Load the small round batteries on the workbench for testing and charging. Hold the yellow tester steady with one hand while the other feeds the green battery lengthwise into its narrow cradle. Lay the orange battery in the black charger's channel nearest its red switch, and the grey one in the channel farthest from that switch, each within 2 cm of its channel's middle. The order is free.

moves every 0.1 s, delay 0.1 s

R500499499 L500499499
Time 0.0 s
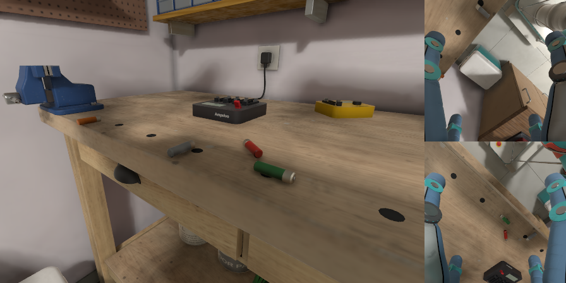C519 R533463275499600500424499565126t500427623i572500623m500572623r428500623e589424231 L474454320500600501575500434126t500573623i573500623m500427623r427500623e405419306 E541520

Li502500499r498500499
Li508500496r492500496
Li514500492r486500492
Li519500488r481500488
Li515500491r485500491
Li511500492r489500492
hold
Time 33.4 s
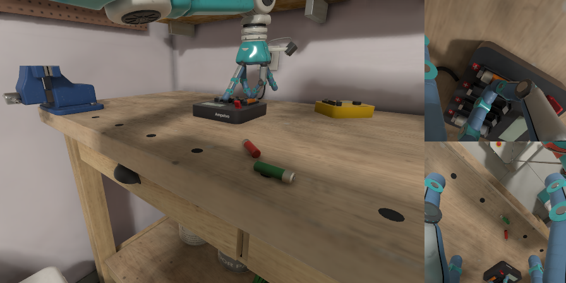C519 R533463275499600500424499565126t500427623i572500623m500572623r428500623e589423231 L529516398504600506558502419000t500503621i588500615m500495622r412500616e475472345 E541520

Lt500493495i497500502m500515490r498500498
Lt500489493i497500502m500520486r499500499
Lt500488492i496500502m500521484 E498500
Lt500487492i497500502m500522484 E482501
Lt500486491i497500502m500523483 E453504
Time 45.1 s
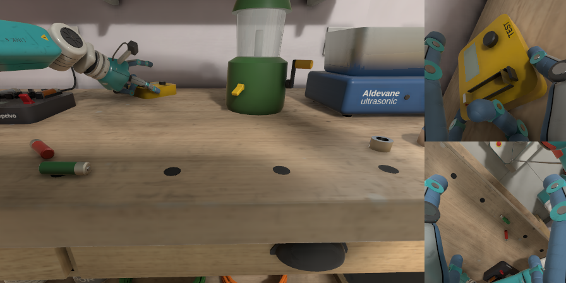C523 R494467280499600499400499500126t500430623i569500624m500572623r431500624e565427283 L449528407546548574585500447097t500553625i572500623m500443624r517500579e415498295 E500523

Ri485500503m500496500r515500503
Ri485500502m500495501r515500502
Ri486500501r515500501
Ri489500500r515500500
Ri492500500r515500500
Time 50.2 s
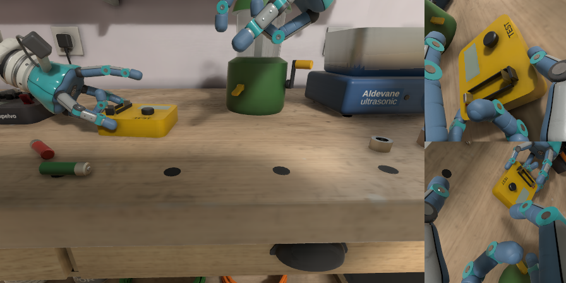C523 R508502323429570507510500599121t500432623i530500623m500566623r517500579e611461286 L459528340587549508509500400097t500553625i572500623m500443624r517500579e382513271 E500523

hold
hold
Lt500509499m500495500
Lt500516497m500500502
Lt500522494m500502502
Lt500515496m500499501
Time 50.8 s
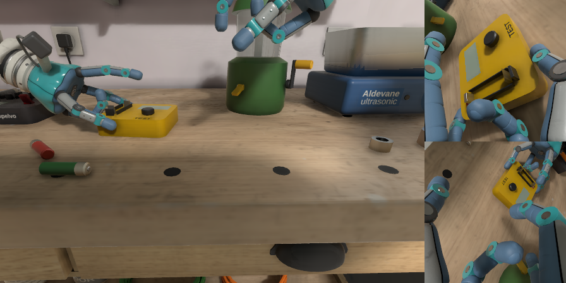C523 R508501323429570507510500599121t500432623i530500623m500566623r517500579e611461286 L459528340587549508509500400106t500560625i572500623m500441625r517500579e382513271 E500523

L500499499t500507498m500493499
Lt500499501m500490498
Lt500495502m500491498
Lt500494502m500492498
hold
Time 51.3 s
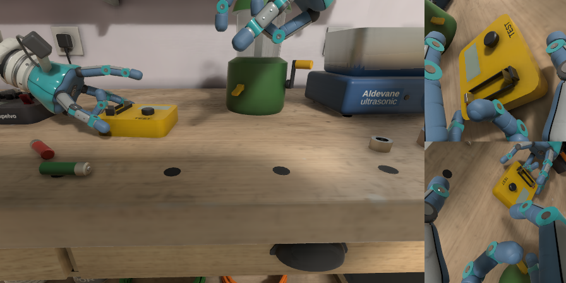C523 R508501323429570507510500599121t500432623i530500623m500566623r517500579e611461286 L459528340587549508509500400125t500571622i572500623m500432624r517500579e382513271 E500523

Lt500497501m500497499
hold
Lt500498500
L500497499
L498492499
L497485499
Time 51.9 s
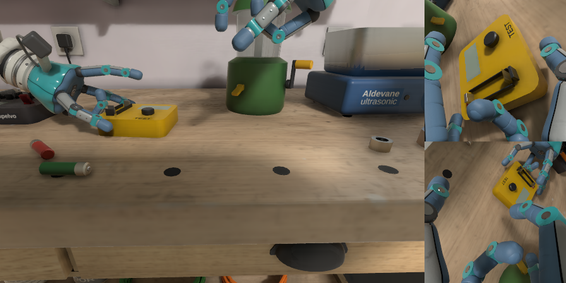C523 R508501323429570507510500599121t500432623i530500623m500566623r517500579e611461286 L459527340587549508509500400124t500566623i572500623m500429623r517500579e381513271 E500523

L495477497500500505500
L494472494500501511500
L495474490500501518500
L498479487499501524500
L499483486499502527500
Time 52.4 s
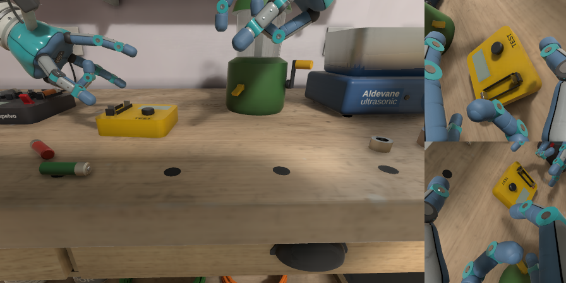C523 R508501323429570507510500599121t500432623i530500623m500566623r517500579e611461286 L457517337575565508509502400124t500566623i572500623m500429623r517500579e379503274 E500523

L500487486499502528500
L500488486498502528500
L500488486498502528500
L501488486498502528500
L501489486498502527500
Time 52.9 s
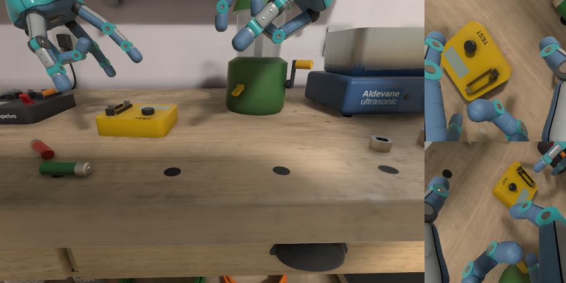C523 R508501323429570507510500599121t500432623i530500623m500566623r517500579e611461286 L455510329528596503504502400124t500566623i572500623m500429623r517500579e386481285 E500523

L501490488499502524500
L500492490499502520500e519473510
L500495493499501512500e511479505
R500499499
hold
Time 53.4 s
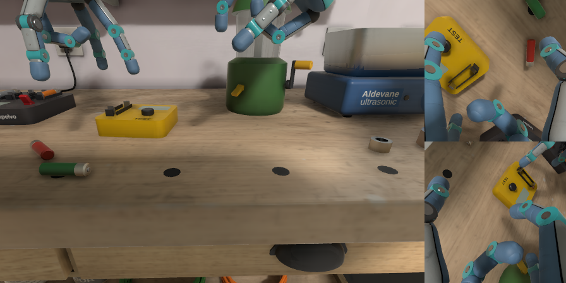C523 R508502323429570507510500599121t500432623i530500623m500566623r517500579e611462286 L455508325499600500502500400124t500566623i572500623m500429623r517500579e394470290 E500523

hold
Lt500502500i524500485m500503500r490500522
Lt500505501m500499500r441500548
Li518500488r392500530
Li507500494r398500509
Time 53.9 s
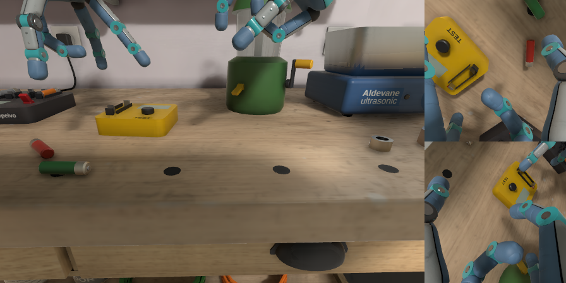C523 R508501323429570507510500599121t500432623i530500623m500566623r517500579e611461286 L455507325500600500502500400126t500571624i593500611m500428623r475500626e394470290 E500523

Lt500502500i503500497m500499500
Lt500503499r473500484
Lr489500492
Lt500501499r494500496
Lt500499500
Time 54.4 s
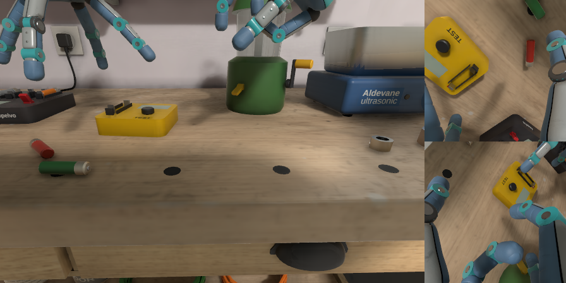C523 R508501323429570507510500599121t500432623i530500623m500566623r517500579e611461286 L455507325500600500502500400126t500574623i596500608m500427623r405500609e394470289 E500523

Lt500495500m500504500
R499499500 Lt500487500m500512500
R498499501 L500499497t500488500m500512500
R496500502 L500499496t500489500m500511500
R494500503e493498504 L500499495t500493500m500511500
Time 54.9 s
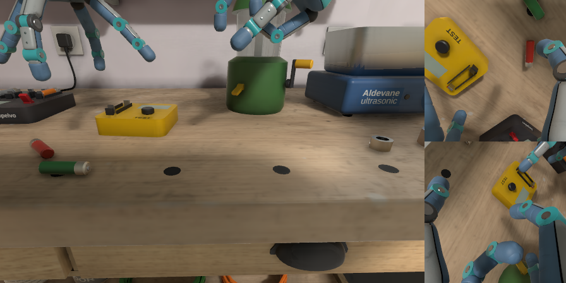C523 R508502323429570507510500599121t500432623i530500623m500566623r517500579e610461286 L455508325500600500502500400107t500560623i596500608m500440623r405500610e394470289 E500523

R492501504 L500499493t500495500m500511500
R490501506 L500499491t500495500m500511500
R489502507 L500500489t500495500m500511500
R489501507 L500500488500501500500t500493500m500511500
R489501507 L500500487t500492500m500512500
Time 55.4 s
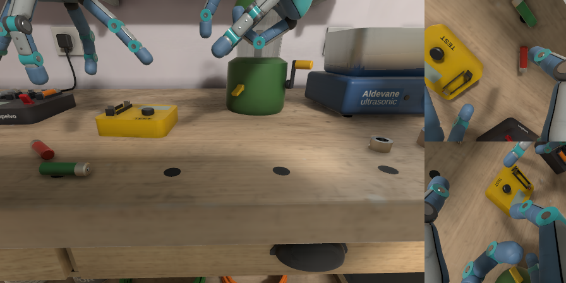C523 R503503327429570507510500599121t500432623i530500623m500566623r517500579e606462289 L455508321500600501502501400085t500552623i596500608m500454624r405500610e392470289 E500523

R489501507 L500500485t500492500m500512500
R489502507500499500500 L500501484t500492500m500512500
R489502507 L500501483500501500500t500492500m500513500
R489502507 L501501482t500488500m500513500
R489502507 L501501483t500488500m500506500
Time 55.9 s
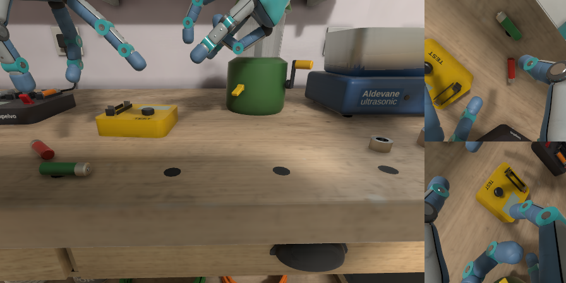C523 R497505331429570506509500600121t500432623i530500623m500566623r517500579e599464292 L455510313500600501500501400056t500540623i596500608m500471624r405500610e390471287 E500523

R489502507 L500501483t500487500m500507500
R489502507 L500501483499501500500t500487500
R488502507 L500502483t500497499m500507498
R489502507 L500504484500501500500t500491496i497500503m500517493r501500500
R490503507 L500506486t500497499i500500501m500504498r498500498
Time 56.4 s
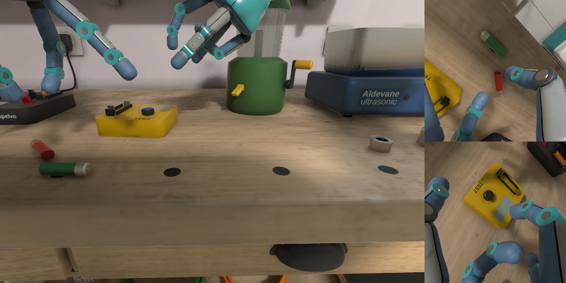C523 R490507336429570506509500600121t500432623i530500623m500566623r517500579e591467296 L455512304500600500499500400027t500524622i596500609m500483622r406500610e387472285 E500523

R491505506 L500507488t500490497i497500502m500509496r500500499
R492506505 L500507490t500488495i496500503m500512493r501500501
R494507503 L500507492t500503501i501500499m500494502r497500497
R496508502 L500507494500501499500t500505504i503500497m500489505r497500497
R497508501e496502501 L500506495i504500497
